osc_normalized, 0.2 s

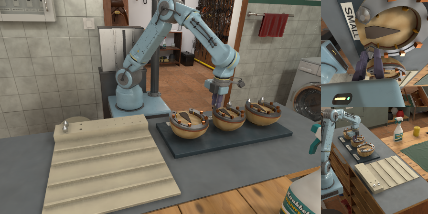R 483 291 121, 0 0 -100, 99 15 0, 17. Base. Camera 1159 -196 486, -85 30 -44, 31 95 3

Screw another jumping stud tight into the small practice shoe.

[-0.003, -0.018, 0.005, -0.008, 0.001, -0.657, 1.00, 0.000, 0.000, 0.000]
